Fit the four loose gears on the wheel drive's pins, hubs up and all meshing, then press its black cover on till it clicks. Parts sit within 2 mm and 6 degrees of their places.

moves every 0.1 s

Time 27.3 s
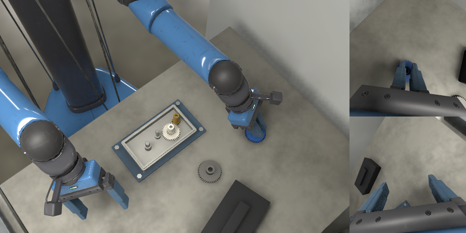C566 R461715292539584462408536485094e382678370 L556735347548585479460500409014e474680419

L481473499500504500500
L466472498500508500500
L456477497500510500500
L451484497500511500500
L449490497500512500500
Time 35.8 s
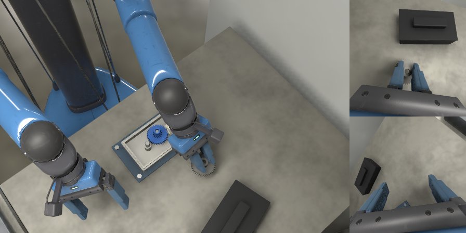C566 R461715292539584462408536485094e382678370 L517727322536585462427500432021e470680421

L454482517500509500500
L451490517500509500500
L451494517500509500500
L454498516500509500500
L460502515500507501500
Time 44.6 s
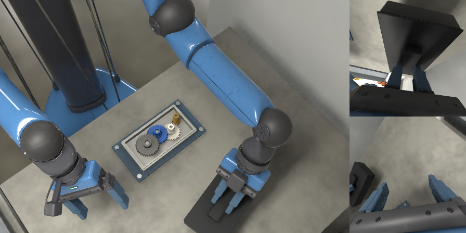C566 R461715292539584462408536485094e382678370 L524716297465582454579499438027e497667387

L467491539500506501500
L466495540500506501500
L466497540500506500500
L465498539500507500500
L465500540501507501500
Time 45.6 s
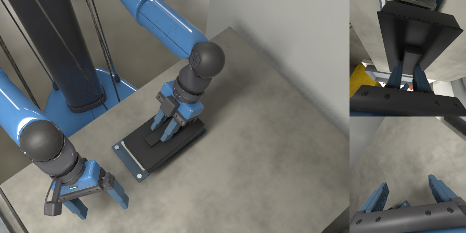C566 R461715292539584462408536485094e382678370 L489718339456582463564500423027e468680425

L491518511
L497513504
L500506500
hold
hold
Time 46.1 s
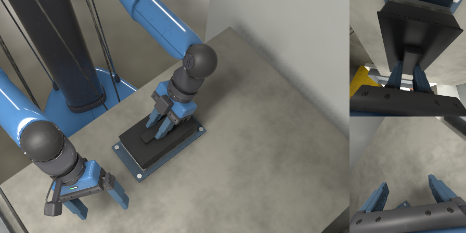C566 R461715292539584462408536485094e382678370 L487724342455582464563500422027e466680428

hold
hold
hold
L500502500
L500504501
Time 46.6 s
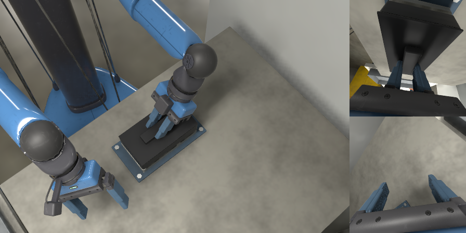C566 R461715292539584462408536485094e382678370 L487724342456582464563500422027e466680428

L500504501
L500505500
L500505500
L500505500
L500506501
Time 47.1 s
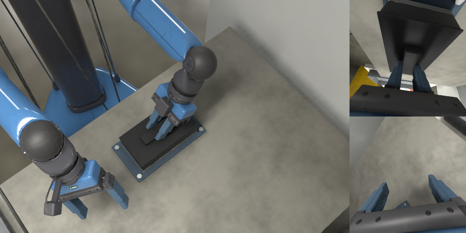C566 R461715292539584462408536485094e382678370 L487726342455582464563500422027e466680428

L500508501
L500511500
L500513500
L501500499500500500500
L501500500
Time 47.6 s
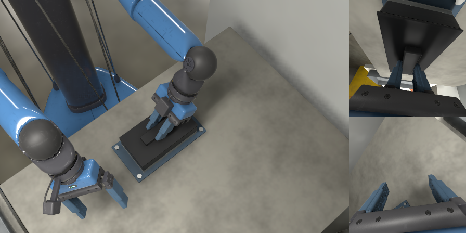C566 R460715292539584462408536485094e382678370 L487726342455582464563500422027e467680428

hold
hold
hold
hold
L500499501
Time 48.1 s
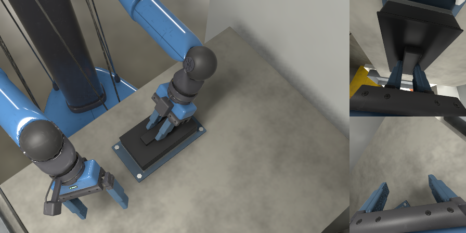C566 R461715292539584462408536485094e382678370 L487726342455582464563500422027e466680428

L500497501
hold
hold
hold
L499499501
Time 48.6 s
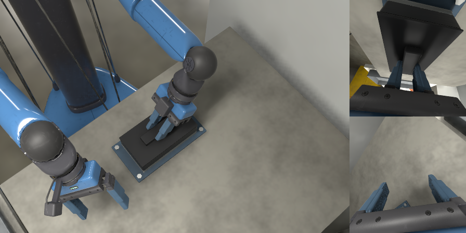C566 R461715292539584462408536485094e382678370 L487726342455582464563500422027e466680428

hold
hold
hold
L500499500
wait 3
L499499500500500500529
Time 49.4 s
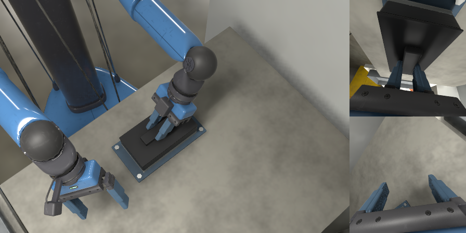C566 R461715292539584462408536485094e382678370 L487726342455582464563500422027e466680428

hold
hold
L500500501
hold
hold
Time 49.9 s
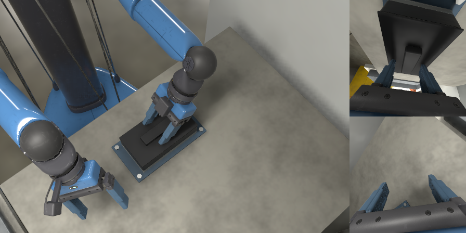C566 R461715292539584462408536485094e382678370 L487726342455582464563500422056e466680428

hold
hold
L500490501500500500538
L499479502
L498470507
L496465513
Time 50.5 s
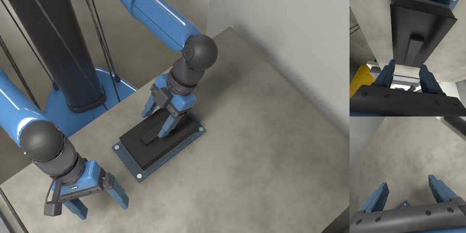C566 R461715292539584462408536485094e382678370 L486716344455582464563499422064e466680429

L495467517
L495472517
L496480514
L497488510
L498494505
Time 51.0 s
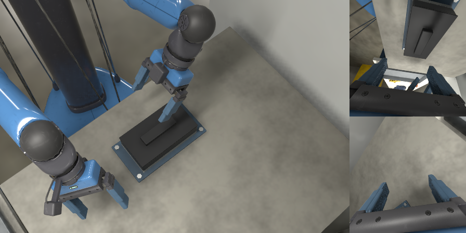C566 R461715292539584462408536485094e382678370 L484704352455582463563499422094e462679432

hold
hold
hold
hold
hold
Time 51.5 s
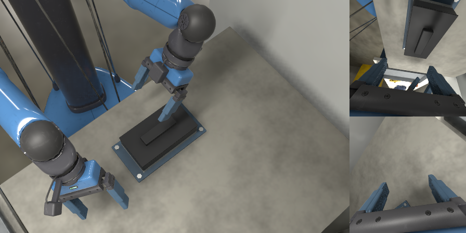C566 R461715292539584462408536485094e382678370 L484704352455582464563500422094e462679432

hold
hold
hold
hold
hold
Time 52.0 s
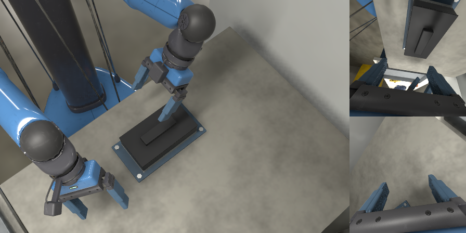C566 R461715292539584462408536485094e382678370 L484704352455582464563500422094e462679432

done
